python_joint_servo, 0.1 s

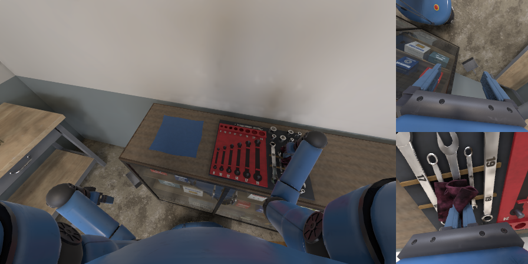R joints 40 15 102 5 -106 -22, 452 -501 1039, 19 -6 -98, 28 96 0, 11. L joints 54 -8 123 6 -111 -52, 278 450 1003, 12 0 -99, 0 100 0, 94. Torso joints 825. Base. Camera 104 -3 1743, 60 -3 -80, -5 -100 0
right.servo_j([0.693, 0.259, 1.777, 0.082, -1.852, -0.375])
right.gripper.move(0.011)
left.servo_j([0.940, -0.142, 2.146, 0.105, -1.930, -0.903])
left.gripper.move(0.094)
torso.move(0.825)
base.move(0.000, 0.000, 0.000)

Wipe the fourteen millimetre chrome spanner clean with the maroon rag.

right.servo_j([0.701, 0.236, 1.799, 0.087, -1.851, -0.383])
right.gripper.move(0.006)
left.servo_j([0.941, -0.142, 2.150, 0.105, -1.932, -0.904])
